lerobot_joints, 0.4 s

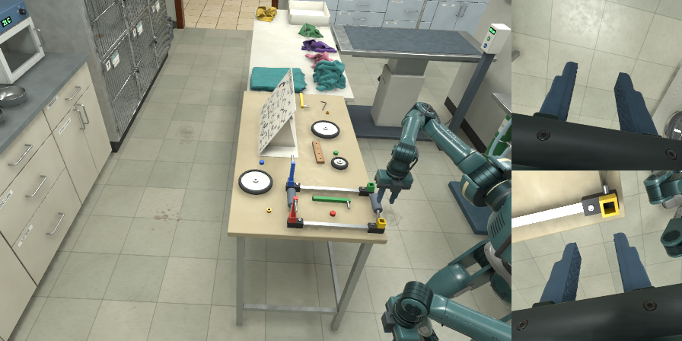R joints 135 69 -120 122 -71 93 156, 358 -299 996, 0 0 -100, -96 29 0, 34. L joints 101 21 -104 70 -77 85 -150, 561 117 921, 0 0 -100, 29 96 0, 38. Torso joints 326. Base. Camera 1058 427 1882, -21 -72 -66, -97 25 4
{"right_j1.pos": 134.7, "right_j2.pos": 69.1, "right_j3.pos": -120.2, "right_j4.pos": 121.6, "right_j5.pos": -71.1, "right_j6.pos": 92.7, "right_j7.pos": 155.8, "right_grip.pos": 31, "left_j1.pos": 100.9, "left_j2.pos": 20.9, "left_j3.pos": -103.6, "left_j4.pos": 69.5, "left_j5.pos": -77.0, "left_j6.pos": 84.7, "left_j7.pos": -149.8, "left_grip.pos": 35, "t1.pos": 325.9, "forward.pos": 0.0, "left.pos": 0.0, "turn_left.pos": 0.0}

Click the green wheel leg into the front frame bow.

{"right_j1.pos": 134.7, "right_j2.pos": 69.1, "right_j3.pos": -120.2, "right_j4.pos": 121.6, "right_j5.pos": -71.1, "right_j6.pos": 92.7, "right_j7.pos": 155.8, "right_grip.pos": 32, "left_j1.pos": 100.9, "left_j2.pos": 20.8, "left_j3.pos": -103.7, "left_j4.pos": 69.5, "left_j5.pos": -77.0, "left_j6.pos": 84.7, "left_j7.pos": -149.8, "left_grip.pos": 35, "t1.pos": 325.9, "forward.pos": -2.5, "left.pos": -23.2, "turn_left.pos": -0.1}
